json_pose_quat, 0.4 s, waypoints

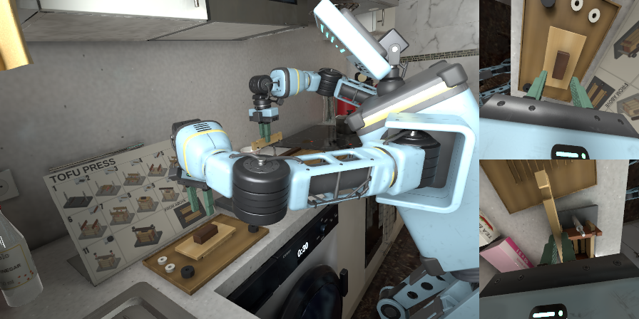R 545 -95 196, 0 0 -100, -96 27 0, 11. L 540 355 116, -1 0 -100, 99 -13 -1, 46. Base. Camera 70 908 459, 49 -82 -29, -87 -48 -11
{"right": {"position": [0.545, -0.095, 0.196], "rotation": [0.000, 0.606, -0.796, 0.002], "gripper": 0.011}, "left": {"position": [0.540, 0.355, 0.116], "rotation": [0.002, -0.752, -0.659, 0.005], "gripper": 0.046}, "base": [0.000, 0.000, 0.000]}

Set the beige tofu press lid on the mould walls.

{"right": {"position": [0.509, 0.011, 0.215], "rotation": [0.002, 0.592, -0.806, 0.002], "gripper": 0.000}, "left": {"position": [0.540, 0.355, 0.117]}}
